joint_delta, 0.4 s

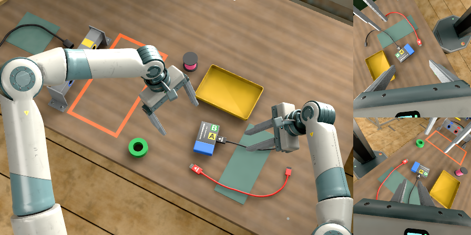R joints 91 10 -90 53 -53 84 -91, 690 53 122, -32 51 -80, 76 64 10, 38. L joints -49 138 37 99 135 -55 108, 616 264 148, 3 -32 -95, -98 17 -8, 119. Torso joints 653. Camera 84 -197 1734, 30 27 -92, 61 -79 -3

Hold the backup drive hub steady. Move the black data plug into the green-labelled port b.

R419504519504543387604500 L432537471536472699788500 T501
